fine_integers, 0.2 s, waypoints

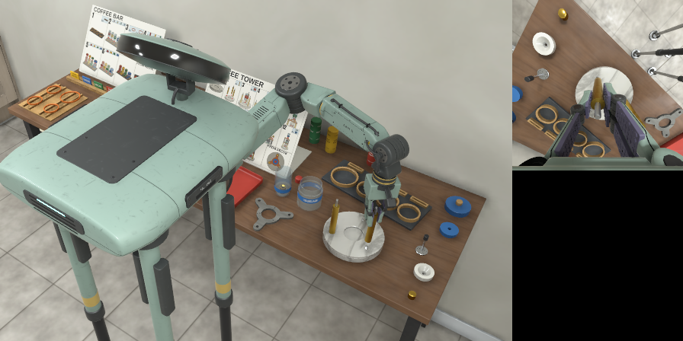R 453 -422 168, 0 1 -100, -64 76 1, 18. Base. Camera -608 -697 1253, 63 40 -66, 55 -83 2
45262,-42242,16756,10768,-29492,-114,1820,0,0,0

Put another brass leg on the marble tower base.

45259,-42273,15544,10763,-29480,-71,1224,4,-1,0
